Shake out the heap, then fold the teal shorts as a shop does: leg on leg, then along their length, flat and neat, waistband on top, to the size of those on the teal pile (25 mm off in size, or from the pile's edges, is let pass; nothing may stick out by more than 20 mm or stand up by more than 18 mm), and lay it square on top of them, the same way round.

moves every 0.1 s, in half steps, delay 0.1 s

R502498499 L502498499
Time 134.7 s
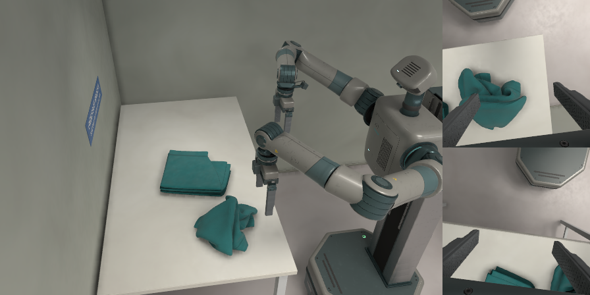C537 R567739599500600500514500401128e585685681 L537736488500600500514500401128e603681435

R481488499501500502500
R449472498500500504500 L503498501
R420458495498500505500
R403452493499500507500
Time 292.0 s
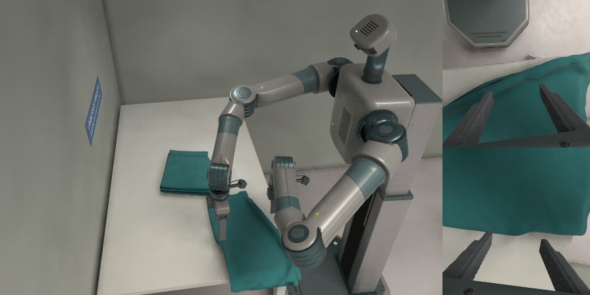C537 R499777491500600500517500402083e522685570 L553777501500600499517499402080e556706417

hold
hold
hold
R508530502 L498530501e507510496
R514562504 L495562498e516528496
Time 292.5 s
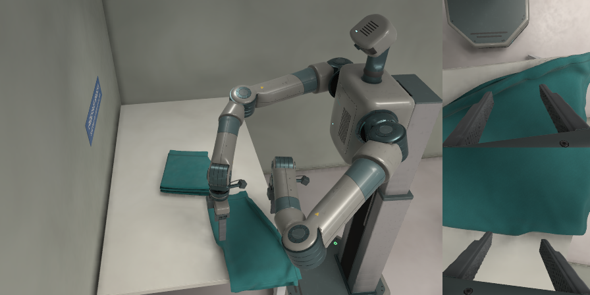C537 R499777491500600500517500402083e522685570 L553777501500600500517500402080e556706417

R518588504 L492588498e520540496
R518590504 L491592496
R515574503 L495574498
R511552503 L498552501
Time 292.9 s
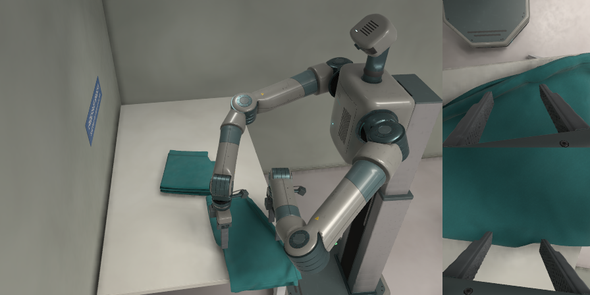C537 R501791492500600500517500401083e524692568 L551791500501600499517499402080e559712417

R504534503 L501536502
R504528503 L501528502
R501524502500500500497 L501526502
R501524502 L501524502
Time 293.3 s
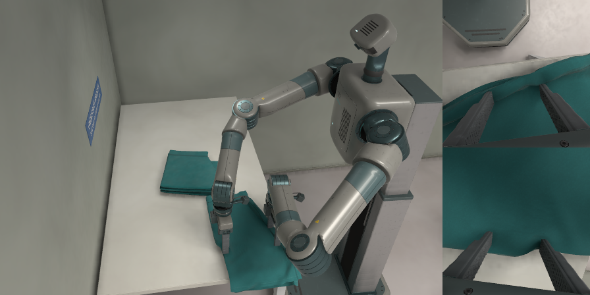C537 R502798492500600500517500402081e525697567 L551798500500600499517499401080e561716418

R501516502 L503518501
hold
hold
hold
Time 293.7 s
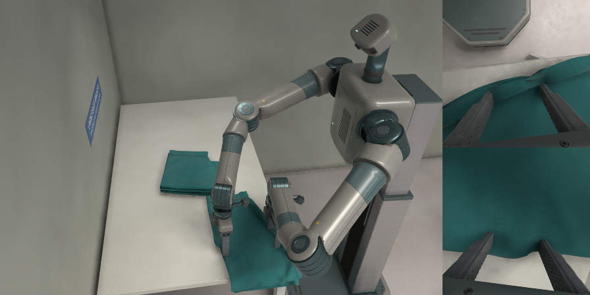C537 R502800492500600500517500401080e526699566 L551800500500600500517500401080e561718418

R501502502500500500503
hold
hold
R502500504498500501497
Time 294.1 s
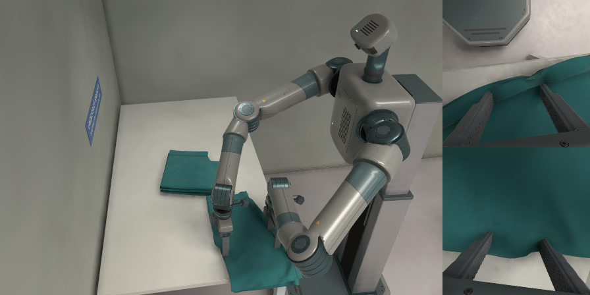C537 R502800491500600500517500402082e526700566 L551800500500600500517500401080e561718418

hold
hold
hold
hold
R502502504500500500497 L503502501500500500497
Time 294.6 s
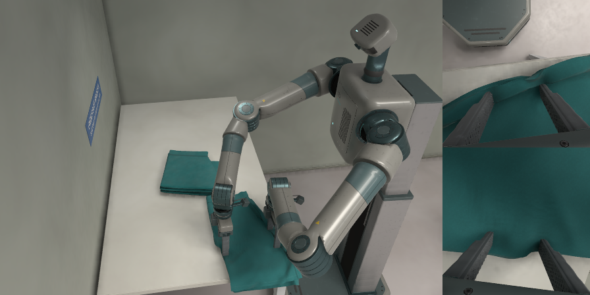C537 R502800492500600500517500402080e526699567 L551800500500600500517500401080e561718418

hold
hold
hold
R501500502499500498496 L501502502500500500495
hold
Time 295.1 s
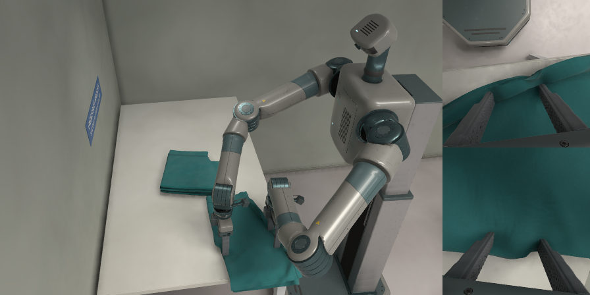C537 R502800492500600500517500402077e526699566 L551800500500600500517500401078e561718418

hold
hold
hold
R502502504500500500495 L503502501500500500495
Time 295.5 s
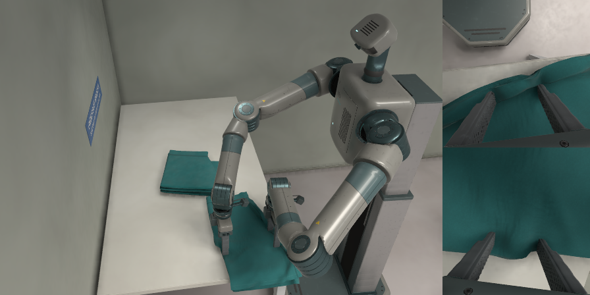C537 R502800492500600500517500402073e526700566 L551800500500600500517500401073e561718418

hold
hold
hold
R501502502500500500495 L501502502500500500496
hold
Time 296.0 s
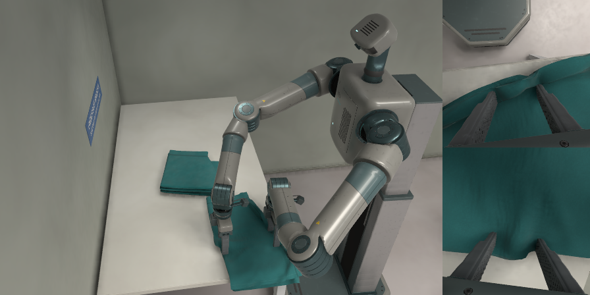C537 R502800492500600500517500402064e526700566 L551800500500600500517500401065e562718418

hold
hold
R502502504498500501496 L503502501500500500495
hold
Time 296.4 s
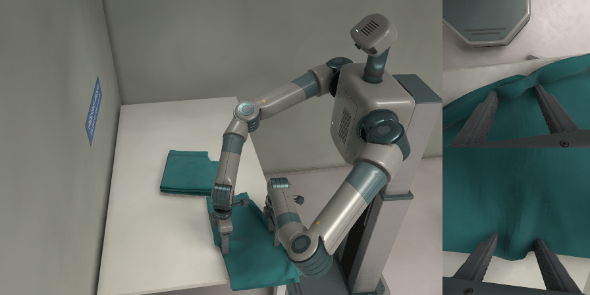C537 R501800492500600500517500402064e526700566 L551800500500600500517500401065e562718418

hold
hold
hold
R501502502500502500495 L503502501500500500495
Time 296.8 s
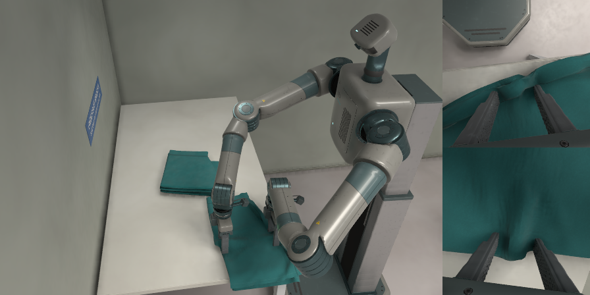C537 R502800492500600500517500402061e526700567 L551800500500600500517500401061e562718418

hold
hold
R502502504500500500500
R502502504500500500495 L502504504500500500495
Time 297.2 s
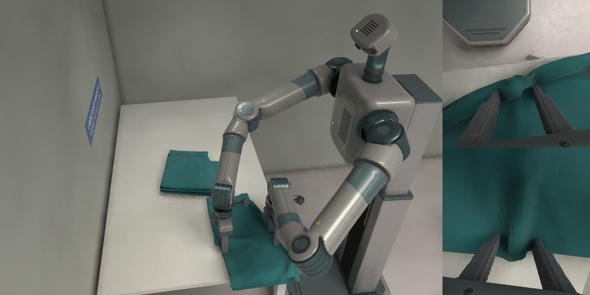C537 R501800492500600500517500401056e526700566 L551800500500600500517500401056e562718418

hold
R501502502500500500495 L501502502500500500496
hold
L503502501
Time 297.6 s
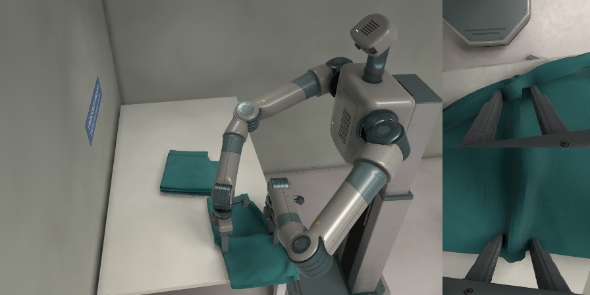C537 R502800492500600500517500401047e526700566 L551800500500600500517500401048e562718418

hold
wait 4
R502502504500500500496 L503504501500500500495
hold
hold
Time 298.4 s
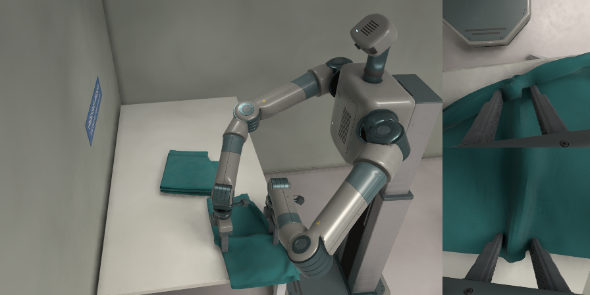C537 R502800492500600500517500401045e526700566 L551800500500600500517500401047e562718418

hold
R502502504498500501495 L501502502498500501495
hold
hold
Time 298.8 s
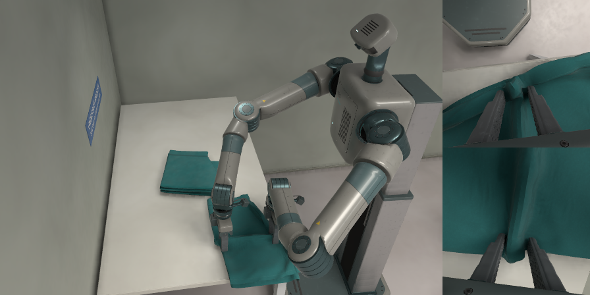C537 R502800492500600500517500401039e526700566 L551800500500600500517500401040e562718418

R501502502500500500500
R501502502500500500496 L503504501500500500495
hold
R502502504500500500497
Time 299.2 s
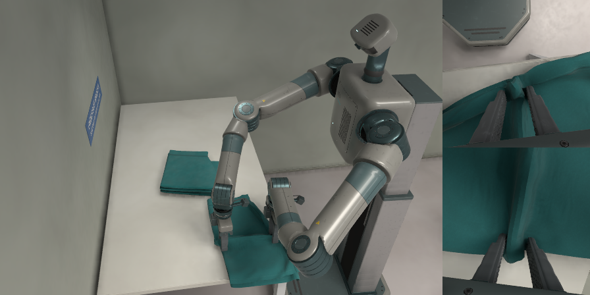C537 R502800491500600500517500401036e526700567 L551800500500600500517500401036e561718418

hold
R502502504500500500497 L503504501499498498494
hold
R502502504500500500494 L503504501500500500496
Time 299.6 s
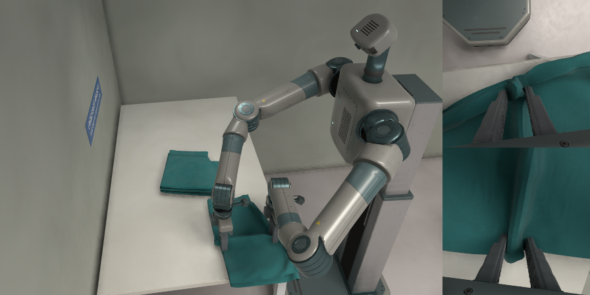C537 R502800491500600500517500401032e526700567 L551800500500600500517500401031e562718418

L503504501500500500500
R500502504500500500495 L503504501500500500493
hold
R500502504500500500494 L503504501499500498494
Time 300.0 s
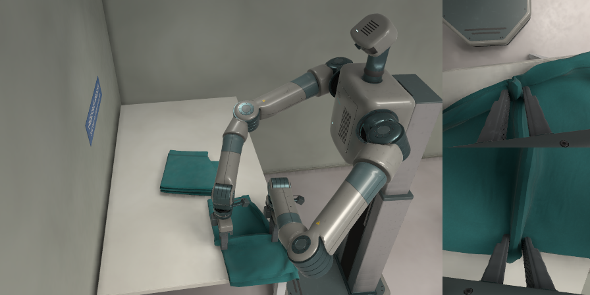C537 R502800491500600499517499401023e526700567 L551800500500600500517500401023e562718418

hold
R500504504501500502494 L503504501500500500493
hold
R500504504
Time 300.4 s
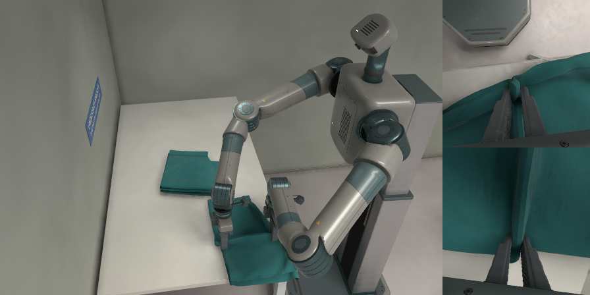C537 R502800491500600499517499401016e526700567 L551800500500600500517500401016e562718418

R500504504502500499492 L503506501499500498492
R500504504502500499492 L503506501499500498492
R500504504500500500494 L503506501499500498494
R500504504500500500494 L503506501500500500494
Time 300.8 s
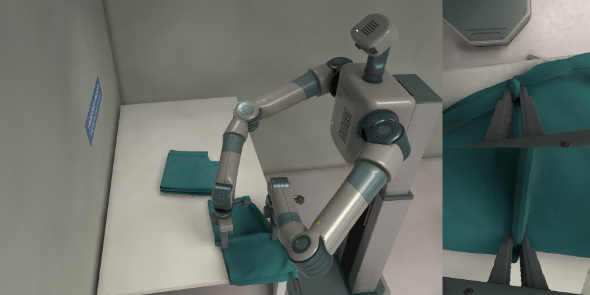C537 R502800491501600499517499401012e526700566 L551800500500600500517500401011e562718418

R498504505501500502494 L503506501500500500494
L503506501500500500494
L504506500500500500495
L504506500499500498495
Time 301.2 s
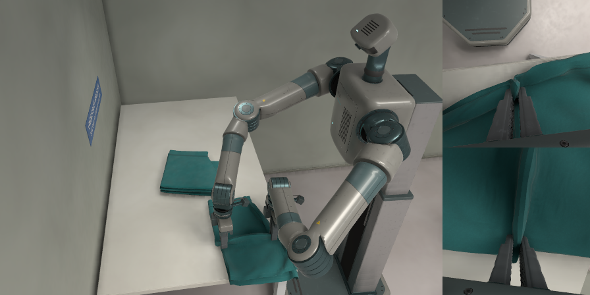C537 R502800491500600499517499401011e526700567 L551800500500600500517500401009e562718418

L504506500499500498495
hold
hold
R498494505 L503496501
R498482508 L503484501
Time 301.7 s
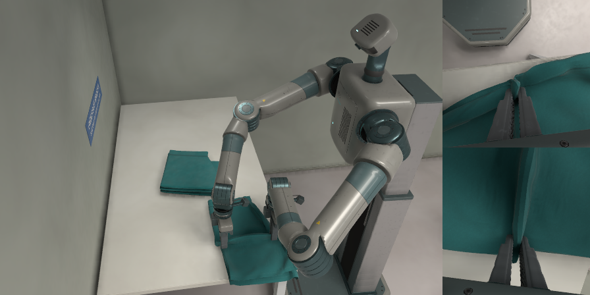C537 R502800491500600499517499401011e526700567 L551800500500600500517500401009e562718418

R498472508 L502474504
R497464506 L500466504
R500460504 L501462506e487476500
R500460504 L501460506
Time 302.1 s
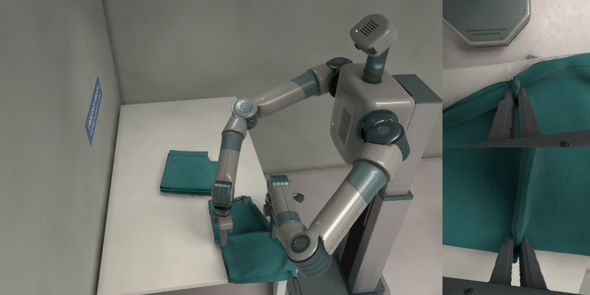C537 R501797492500600500517500401010e525697568 L551797500501600500517500401008e561716418

R501460506 L502462504
R501462506 L500462504
R500462504 L500462504
R500462504 L500462504
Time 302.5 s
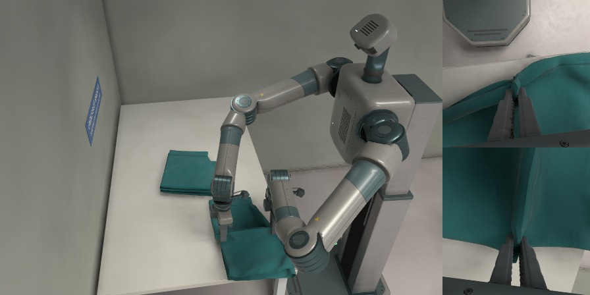C537 R501791492500600500517500401010e524693569 L551791501500600500517500401008e559712418

R500462504 L500464504
R500462504 L500462504
R498462505 L500462504
R500464504 L501464506
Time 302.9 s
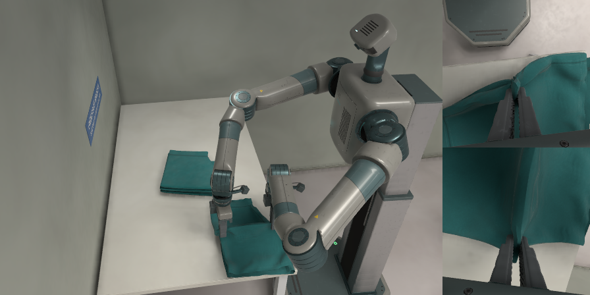C537 R501785493500600500517500401010e522689571 L550785501500600500517500401008e557710418

R500474504 L500474504
R502484504
hold
hold
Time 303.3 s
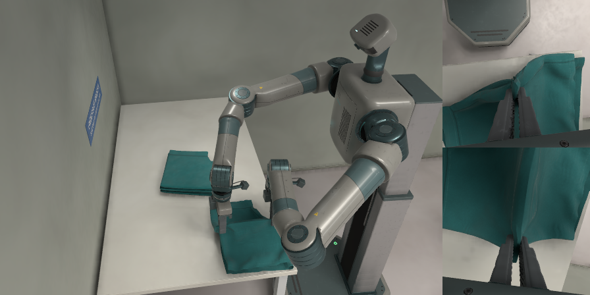C537 R501780493500600500517500401010e522686572 L550780501501600500517500401008e556707418

hold
R500482504 L500482504
R497466506 L498468508
R494454510 L496454509
R494452510 L495452512
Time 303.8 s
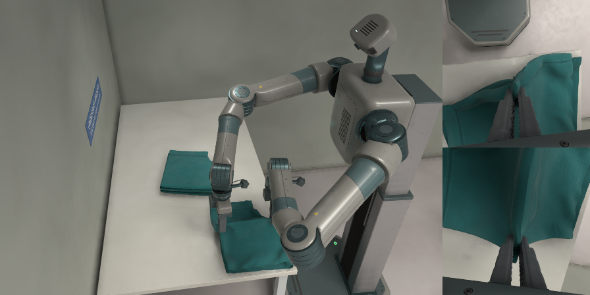C537 R500778493500600500517500401010e521684572 L550778502501600500517500401008e556706418

R494450510 L494450510
R494450510 L494450510
R494450510 L494450510e483466507
R494450510 L494450510e482462509
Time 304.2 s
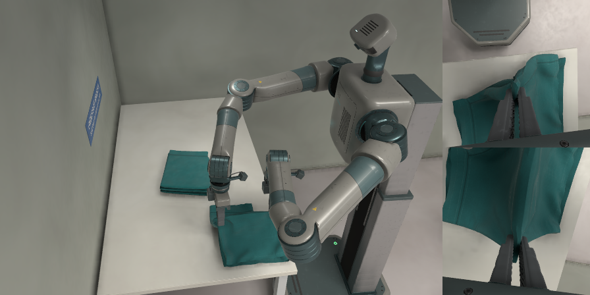C537 R499771495500600500517500401010e520680574 L548771503501600500517500401008e553702419

R494450510 L494450510
R494450510 L496450509
R494450510 L494450510
R494448510 L494450510
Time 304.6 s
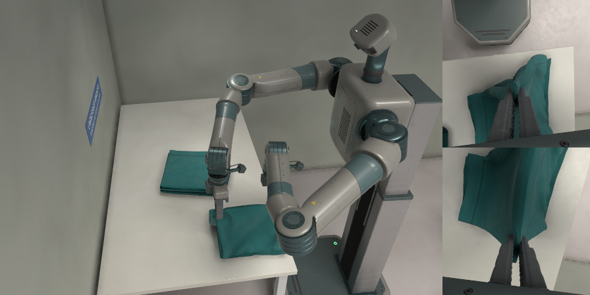C537 R498763496500600500517500401010e520675576 L547763504501600500517500401008e550696420

R494450510 L494450510
R492450511 L495450512
R490450512 L493450513
R490450512 L491452514
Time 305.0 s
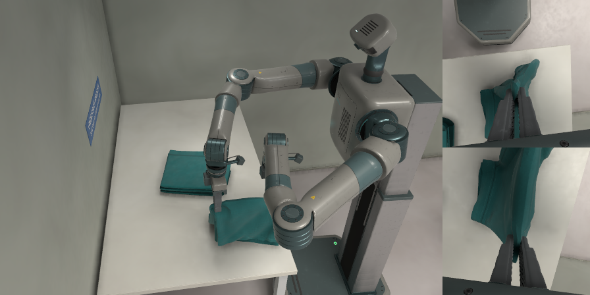C537 R496755497500600500517500401010e519670578 L546755505501600500517500401008e548691422

R489450513 L489452513
R487452514 L489452513
R487452514 L487452514
R487452514 L487452514
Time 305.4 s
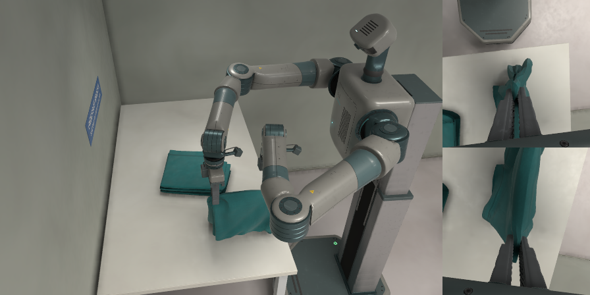C537 R494747499500600500517500401010e519666580 L543747507501600500517500401008e546686424

R487452514 L487452514
R488452516 L487452514
R487452514 L490452515
R487450514 L488452516
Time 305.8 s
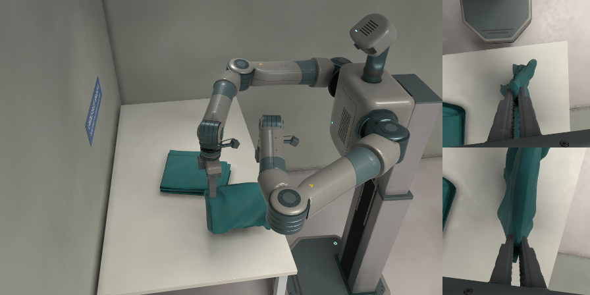C537 R492740501500600500517500401010e519662581 L541740509501600500517500401008e544681426

R487452514 L487452514
R487452514 L489452513
R487452514 L487452514
R487450514 L488452516
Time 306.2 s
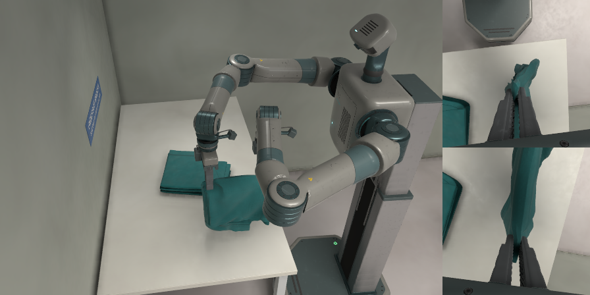C537 R489732503500600500517500401010e519658583 L538732511501600500517500401008e542676428

R487452514e506474499 L488452516
R490454515 L489454513
R492466511 L494466510
hold
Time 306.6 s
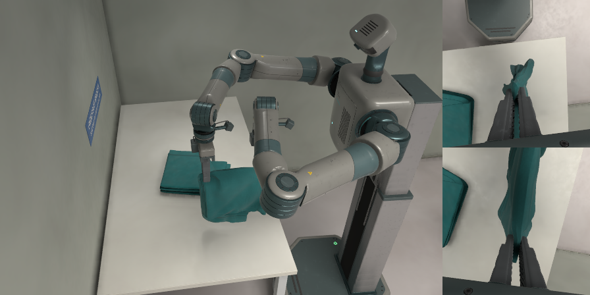C537 R487725505500600500517500401010e520654584 L536725513501600500517500401008e540671430

hold
hold
hold
hold
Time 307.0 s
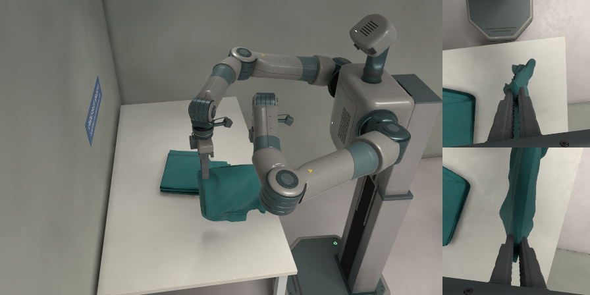C537 R486723505500600500517500401010e520652584 L535723513501600500517500401008e540670431

hold
hold
hold
hold
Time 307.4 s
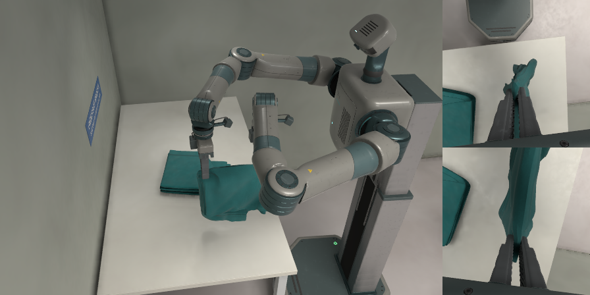C537 R486723505500600500517500401010e520652584 L535723513501600500517500401008e540669431

hold
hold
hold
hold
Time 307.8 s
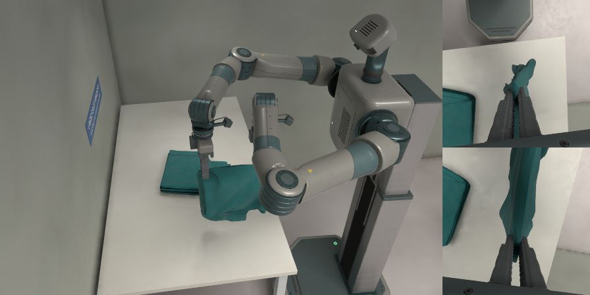C537 R486723505500600500517500401010e520652584 L535723513501600500517500401008e540669431

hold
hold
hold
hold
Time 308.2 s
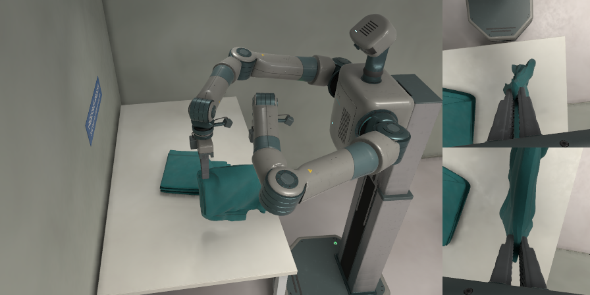C537 R486723505500600500517500401010e520652584 L535723513501600500517500401008e540670431

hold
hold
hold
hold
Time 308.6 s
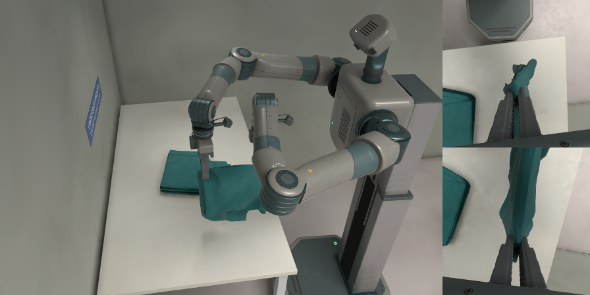C537 R486723505500600500517500401010e520652584 L535723513501600500517500401008e540670431

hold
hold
B506496504
B517489511
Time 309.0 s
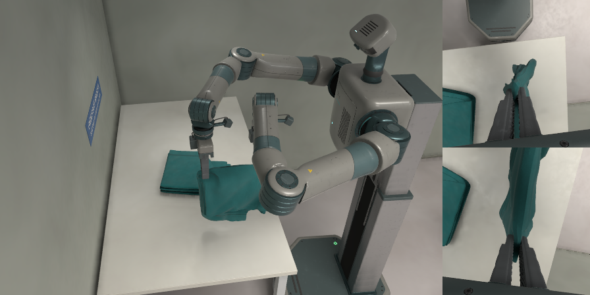C537 R486723505500600500517500401010e520652584 L535723513501600500517500401008e540670431

B528481519
B537475524
B542472527
B542472527
